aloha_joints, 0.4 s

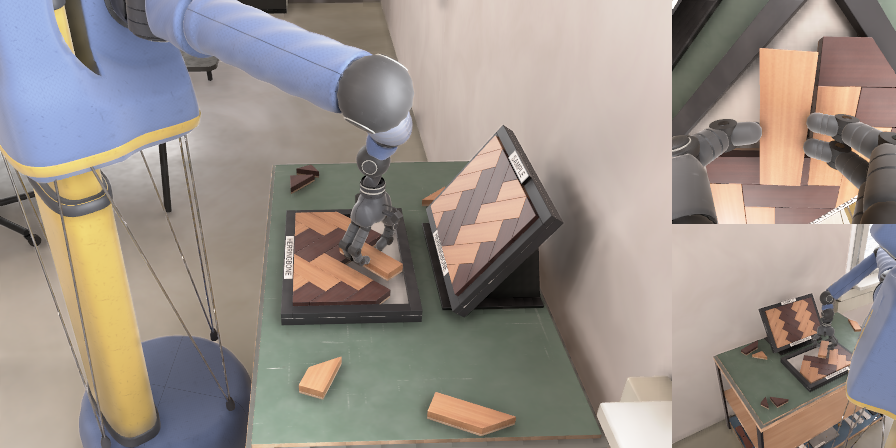R joints 86 82 -125 125 -57 -22 -61, 410 -511 90, 0 0 -100, -99 -14 0, 45, tips 0 -35 159, 15 33 160, -15 33 160. Torso joints 847. Base. Camera -471 -1570 1094, 49 67 -55, 81 -59 0
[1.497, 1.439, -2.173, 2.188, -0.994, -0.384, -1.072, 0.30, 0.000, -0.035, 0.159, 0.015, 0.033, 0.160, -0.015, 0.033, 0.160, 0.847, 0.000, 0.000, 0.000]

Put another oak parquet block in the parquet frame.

[1.491, 1.490, -2.164, 2.173, -0.988, -0.375, -1.176, 0.20, 0.000, -0.024, 0.154, 0.015, 0.024, 0.156, -0.015, 0.024, 0.156, 0.847, 0.000, 0.000, -0.001]
